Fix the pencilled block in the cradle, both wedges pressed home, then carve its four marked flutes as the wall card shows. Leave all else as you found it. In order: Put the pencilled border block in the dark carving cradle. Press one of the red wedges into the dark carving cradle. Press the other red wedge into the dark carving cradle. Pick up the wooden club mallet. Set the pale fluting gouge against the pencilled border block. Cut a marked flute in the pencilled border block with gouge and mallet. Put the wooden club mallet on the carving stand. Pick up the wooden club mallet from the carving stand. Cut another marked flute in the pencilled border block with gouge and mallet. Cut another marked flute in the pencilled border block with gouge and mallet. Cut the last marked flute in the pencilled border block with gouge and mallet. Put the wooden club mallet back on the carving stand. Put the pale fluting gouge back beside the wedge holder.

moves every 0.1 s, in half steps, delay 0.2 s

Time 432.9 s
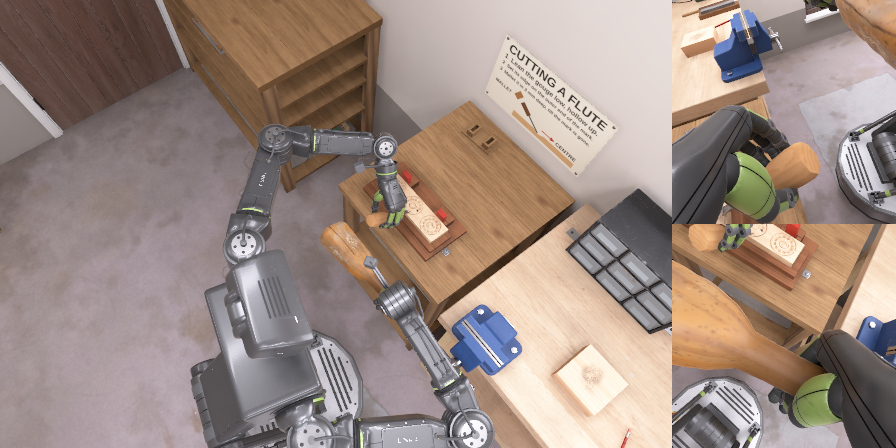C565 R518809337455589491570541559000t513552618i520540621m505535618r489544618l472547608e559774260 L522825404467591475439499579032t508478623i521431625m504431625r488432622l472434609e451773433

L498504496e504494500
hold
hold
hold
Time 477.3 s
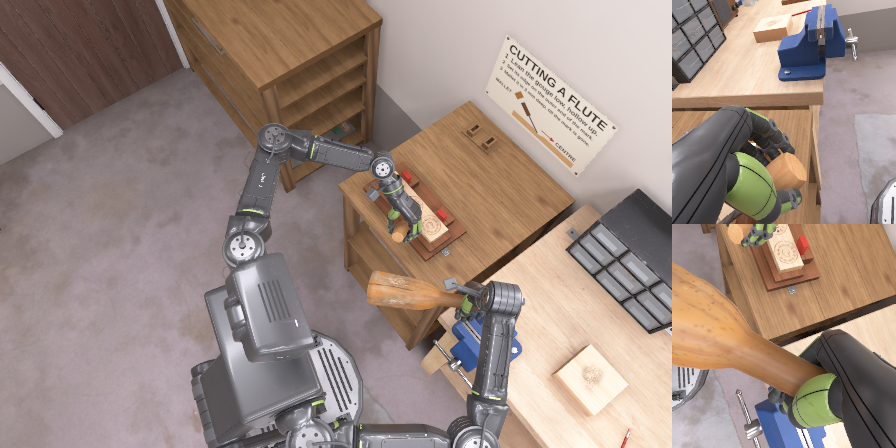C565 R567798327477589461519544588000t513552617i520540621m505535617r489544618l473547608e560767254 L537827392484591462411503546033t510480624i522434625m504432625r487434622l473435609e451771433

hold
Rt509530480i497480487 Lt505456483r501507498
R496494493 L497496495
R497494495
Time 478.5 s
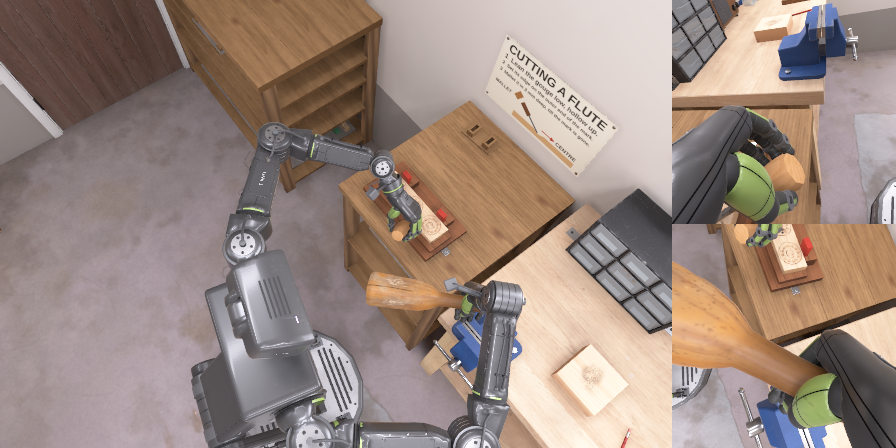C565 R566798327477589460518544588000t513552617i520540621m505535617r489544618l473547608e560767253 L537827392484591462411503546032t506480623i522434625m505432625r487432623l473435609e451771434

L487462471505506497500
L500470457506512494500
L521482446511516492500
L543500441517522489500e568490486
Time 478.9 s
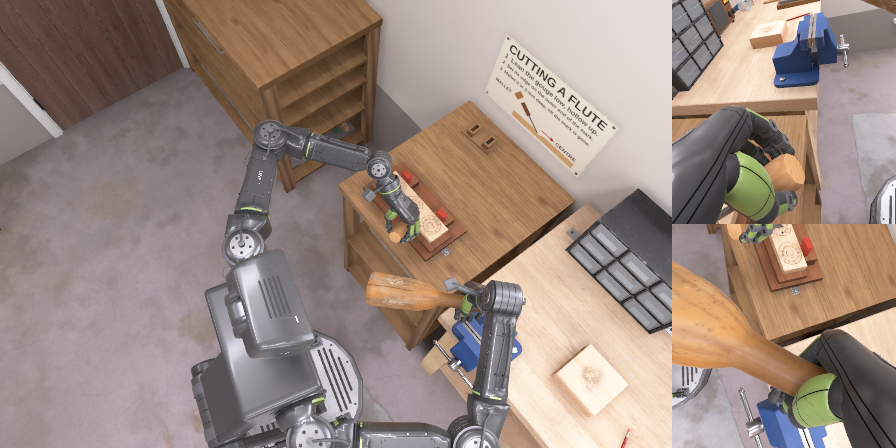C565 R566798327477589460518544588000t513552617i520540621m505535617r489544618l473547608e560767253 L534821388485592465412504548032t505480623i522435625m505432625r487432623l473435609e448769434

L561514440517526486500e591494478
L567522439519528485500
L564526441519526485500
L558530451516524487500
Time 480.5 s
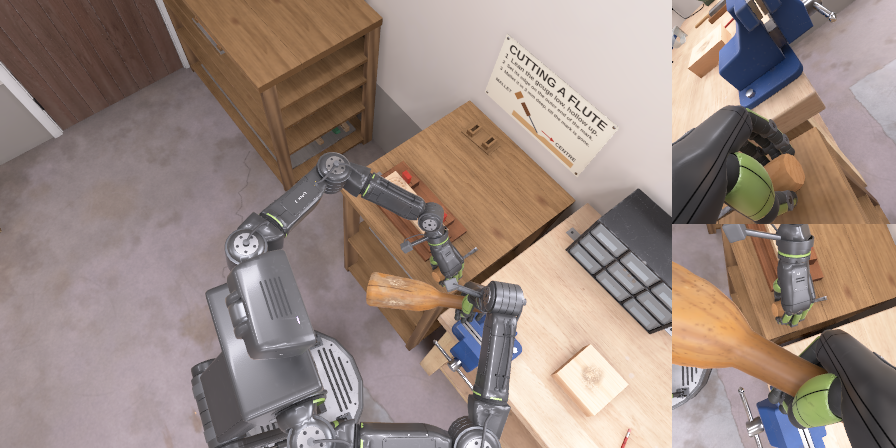C565 R566798326477589460518544588000t513552617i520539621m505535617r489544618l473547608e560767253 L566849368496600495439502579032t505480623i522435625m505432625r487432623l473435609e488781416

hold
hold
hold
hold
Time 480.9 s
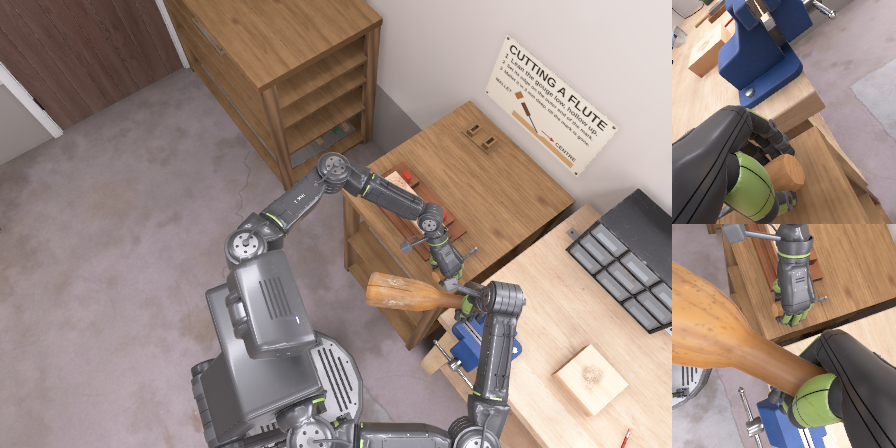C565 R566798326477589460518544588000t513552617i520539621m505535617r489544618l473547608e560767253 L566849368496600495439501579032t505480623i522435625m505432625r488432623l473435609e488781416

L498498501
hold
Rt509529482i497477484 L498498501
hold
L497496499
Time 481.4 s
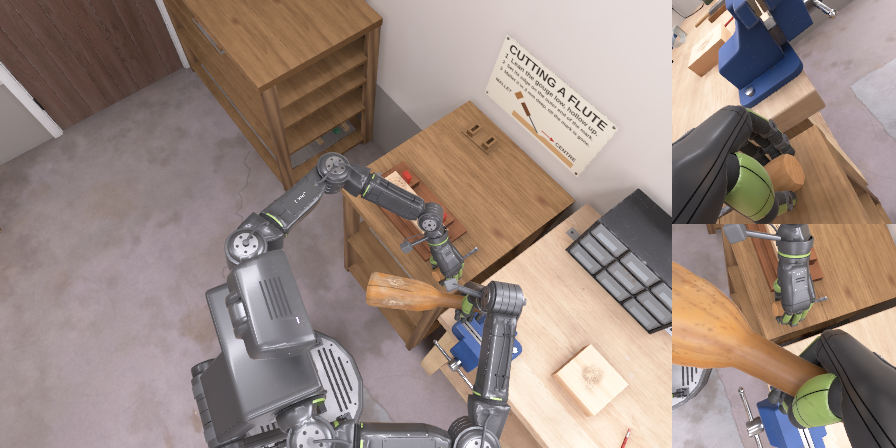C565 R566798326477589460518544588000t513552617i520539621m505535617r489544618l473547608e560767253 L567849368496600495439501579032t505480623i522435625m505432625r488432623l473435609e488781416

hold
L497500499
L497506499
L497512499
L498516496
L498514496
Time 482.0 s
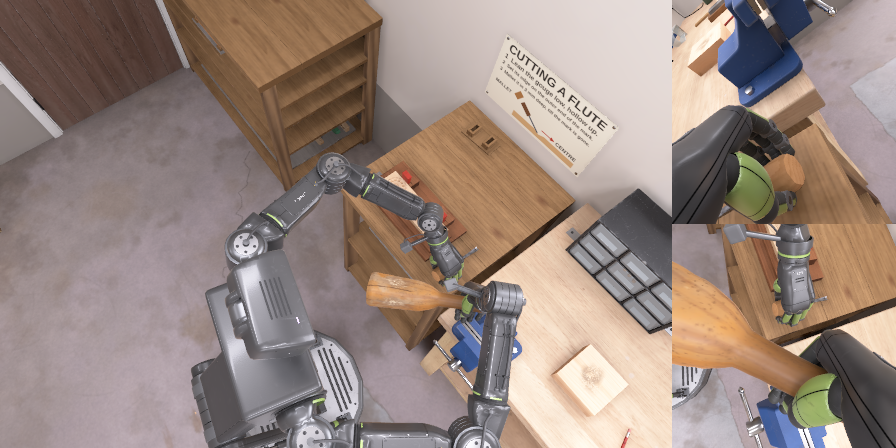C565 R566798326477589460518544588000t513552617i520539621m505535617r489544618l473547608e560767253 L566850368496600495439501579032t505480623i522435625m505432625r488432623l473435609e488781416

L497508499
L498502501
Lt508459486i498520492r501509497
L497500499t503479496i499510497m500506498r501504499
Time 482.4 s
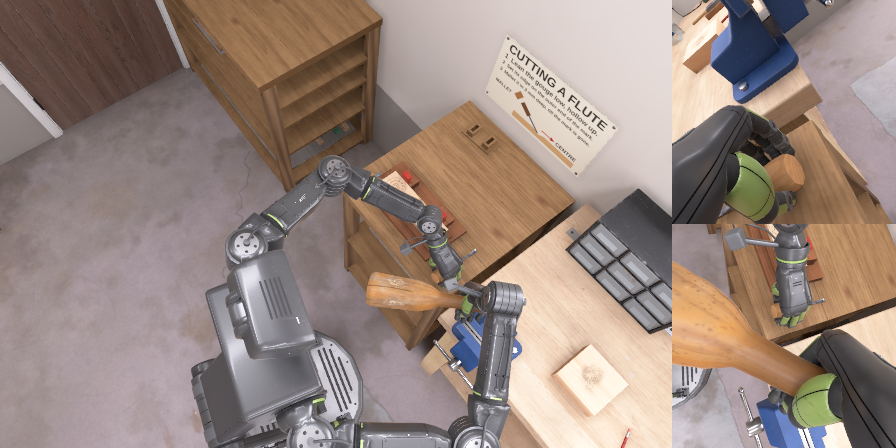C565 R566798326477589460518544588000t513552617i520539621m505535617r489544618l473547608e560767253 L567853368496600495439501579032t505480623i522435625m505432625r488432623l473435609e488783416

Lt500501500i501500500m500499500r500499500
Rt509528483i497477483 L497498499500502500500t500502500i501497500m500497500r500497500l500497500
L498498501502502499500t500503499i500495500m500496500r500496500l500495500
L501498502501502497500t504509500i499488501m500489500r500489499l500486500
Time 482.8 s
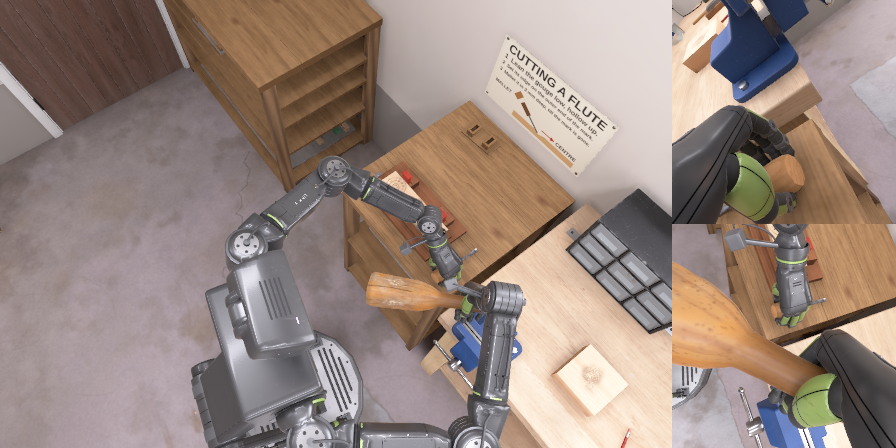C565 R566798326477589460518544588000t513552617i520539621m505535617r489544618l473547608e560767253 L567853368497600495439502579034t504482624i522435625m505431625r488431623l473435609e488784416

L501498502501504497500t507512500i499483500m500486500r500486499l500483500
L501498502503504496500t508507501i499488500m499490500
L502498504503504496500t506501501
L505496504503504496500l500496500
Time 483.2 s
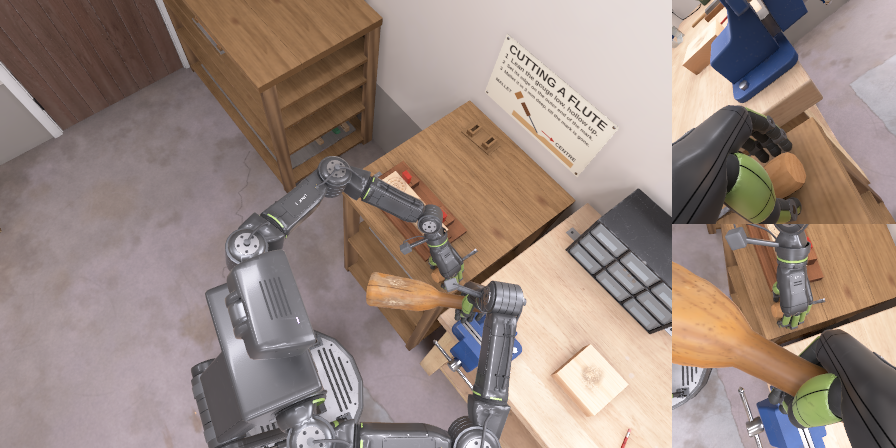C565 R566798326477589460518544588000t513551618i520539620m505535617r489544618l473547608e560767253 L567853369498600496441502581055t508491623i522421625m505420626r488420622l473421610e488784415

L505498504504506498500t502498500
L506498506504506495500
Ri497477483 L506498506504508495500t501499500
L507498508504508495500
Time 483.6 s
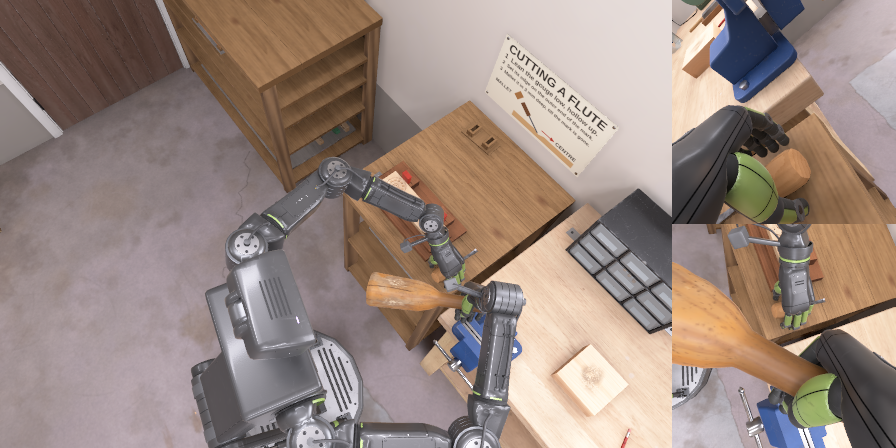C565 R566798326477589460518544588000t513551618i520539620m505535617r489544618l473547608e560767253 L569853370500600498444501583061t514492624i521416625m504416626r488415622l473413609e489784415

L507498508505508493500
L506498506504506495500
L501496502
hold
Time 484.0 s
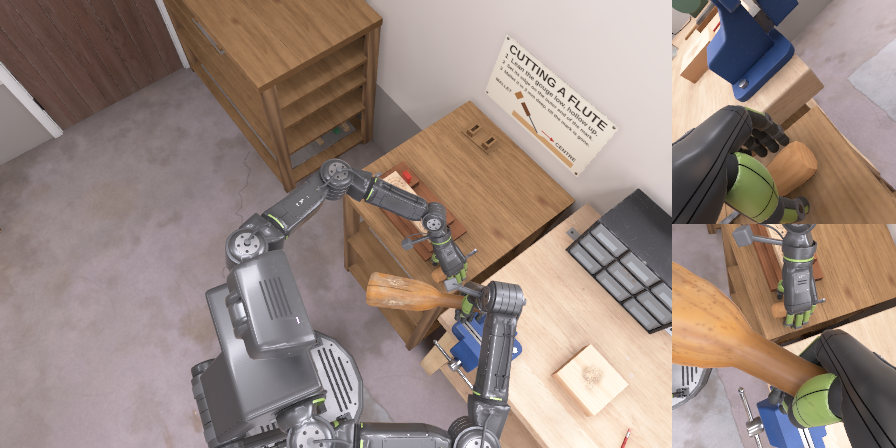C565 R566798326477589460518544588000t513551618i520539620m505535617r489544618l473547608e560767253 L571854372504600501449501586060t515491624i521416625m504416626r488415622l473413609e489785414

hold
Lt500498500i500502500m500501500r499501500l500501500
L500498500t500495500i500503500r499505500l500505500
Lt501485499i500508500m500504499r500507500l500507500
L501500497t500495500i500505500m500505500l500504500
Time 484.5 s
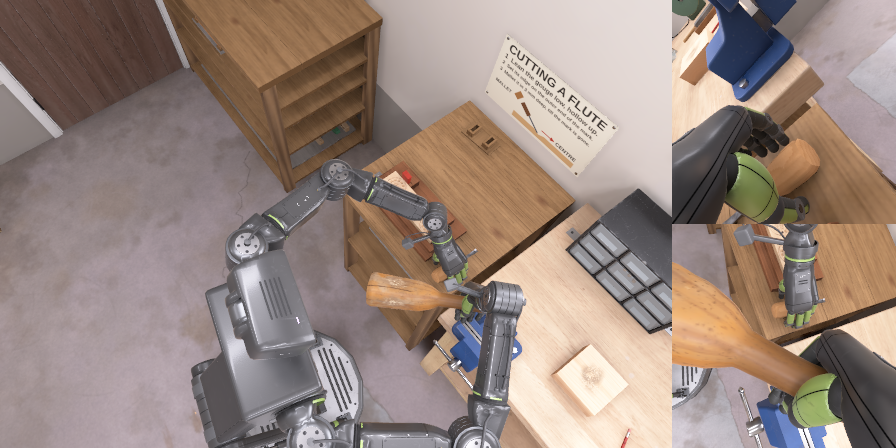C565 R566798326477589460518544588000t513551618i520539620m505535617r489544618l473547608e560767253 L571854372504600502450500586059t515490624i521417625m504416626r488415622l473413609e490785414

Lt500497500i500505500m500505500r500505500l500504500
L499498498t500498500i500505500m500505500r500505500l500504500
Lt500497500m500505500r500505500
Lt500497500i500504500m500505500r500505500l500504500
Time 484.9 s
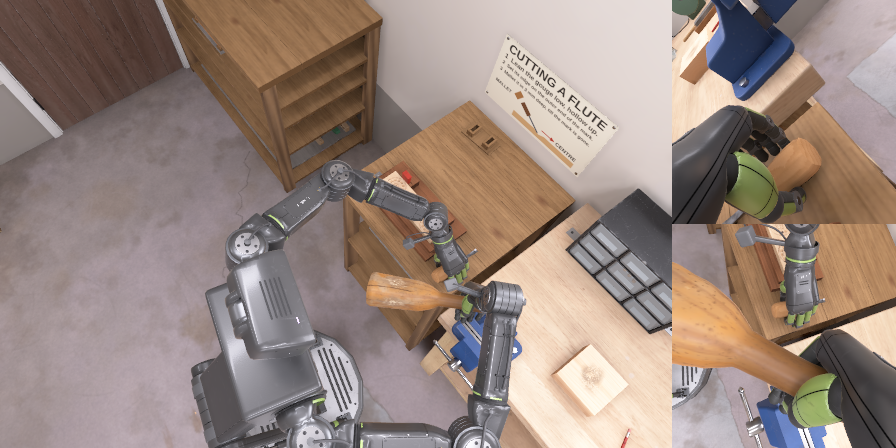C565 R566798326477589460518544588000t513551618i520539620m505535617r489544618l473547608e560767253 L572854372504600502450500586045t515482624i521423625m504421625r488422622l473420609e490785413

Lt500501500i500504500m500505500r500505500l500504500
Lt500502500i500499500m500505500r500505500l500504500
Li500499500m500505500r500505500l500504500
Lm500505500r500505500l500504500
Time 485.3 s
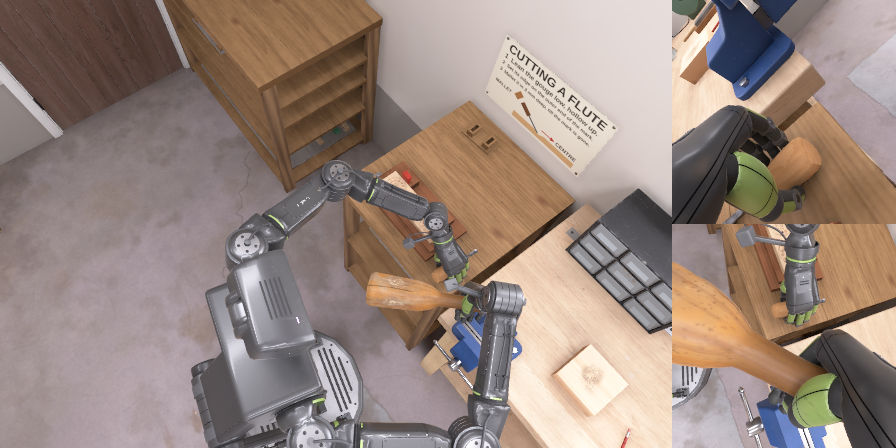C565 R566798326477589460518544588000t513551618i520539620m505535617r489544618l473547608e560767253 L572854372504600502450500586038t515480624i521428625m504428625r488429622l473425609e490785413

Lt500499500i500501500m500501500r500502500l500504500
Lt501484497i500508498m500503498
Lt502469492i499515496m500506497
Lt503463487i499518495m500510496
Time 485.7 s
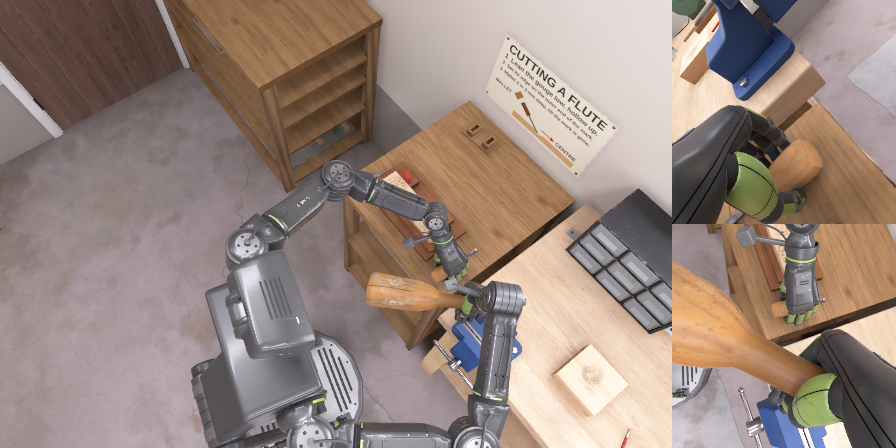C565 R566798326477589460518544588000t513551618i520539620m505535617r489544618l473547608e560767253 L572854372504600502450500586038t515482624i521427625m504432626r488435622l473431609e490785413

Li499519495m501512496
Lt503465487i500521494m501514495r500506498l500502500
hold
hold
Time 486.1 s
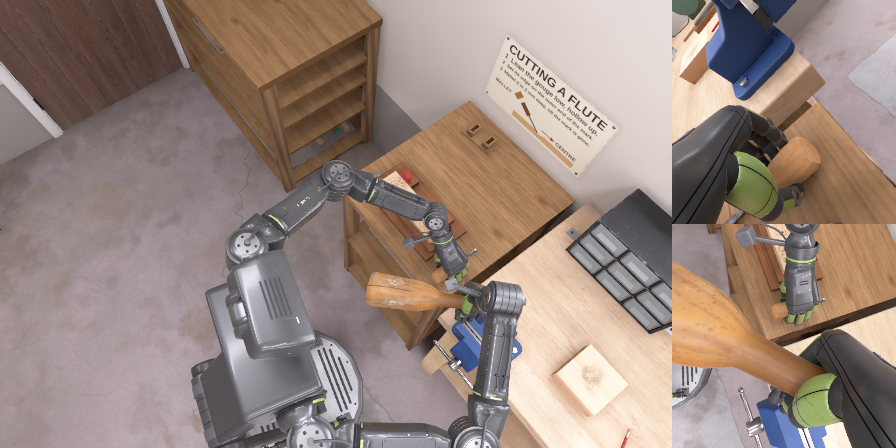C565 R566798326477589460518544588000t513551618i520539620m505535617r489544618l473547608e560767253 L572854372504600502450500586032t516477624i520429625m504431625r487434622l473432609e490785413

hold
R490488503508504514500
R482482505513506525500
R477478508518508533500
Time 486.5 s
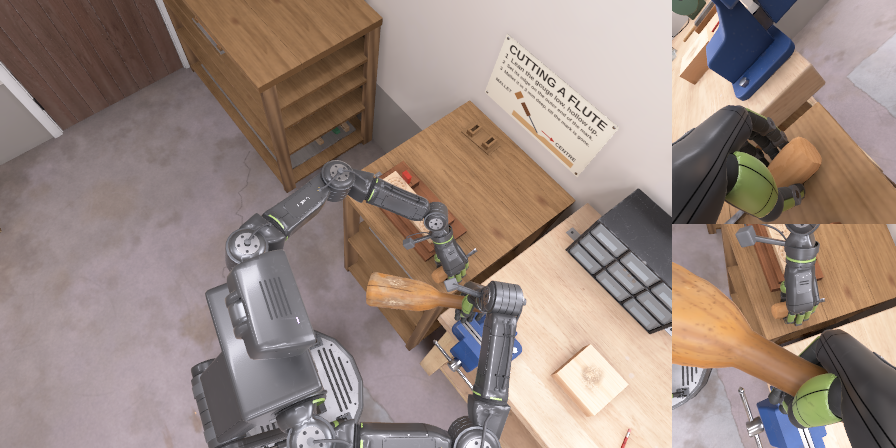C565 R566798326477589460518544588000t513551618i520539620m505535617r489544618l473547608e560767253 L572854372504600502450500586032t516477624i521429625m504431625r487435621l473433609e490785413

R473476510520508537500
R472472511522510540500i497476482
R470470512523512542500
R470468512525512546500
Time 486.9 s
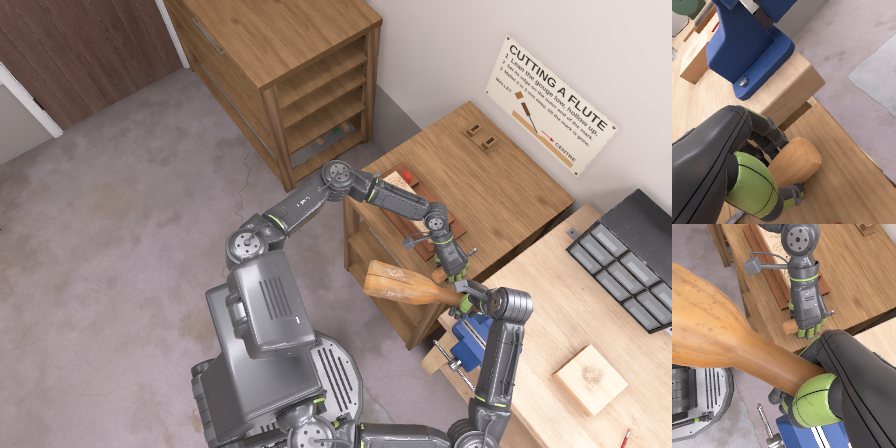C565 R561795329459586471515538591000t513551618i520538620m505535617r489544618l473547608e560771252 L572854372504600502450500586032t516477624i521429625m504431625r487435621l473433609e490785413

R468464513526512548500
R468462513527514549500e496532484
R467460515528514551500e493538483
R469458514529514550500e492544486
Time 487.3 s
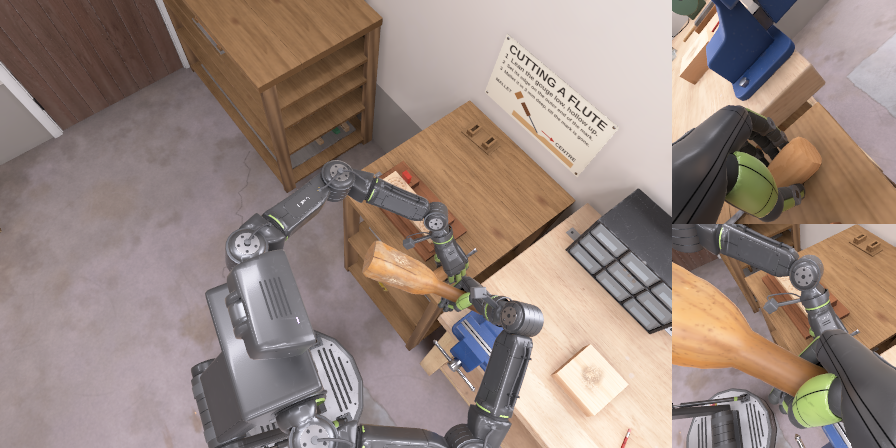C565 R554788332433574489514527595000t513551618i520538620m505535617r489544618l473547608e559778249 L572854372504600502450500586032t516477624i521429625m504431625r487435621l473433609e490785413

R468456513529512550500e489552488 Le505496497
R470454512528514551500e486554487 Lt501465487m500513496r501504499
R474454512527514549500e484554491
R476456511527514547500e483554493
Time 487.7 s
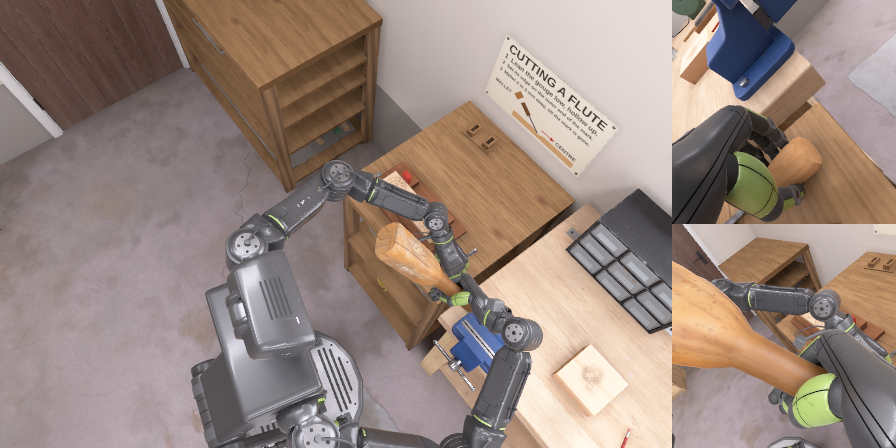C565 R547779336412546508516513598000t513551618i520538620m505535617r489544618l473547608e557786245 L572854372504600502450500586032t516477624i521429625m504431625r487435621l473433609e491785413

R478458510526512545500e481554494
R480460509524512544500e478554498
R481460508522512540500e479548502
R483464507522510536500i497475481e480544504
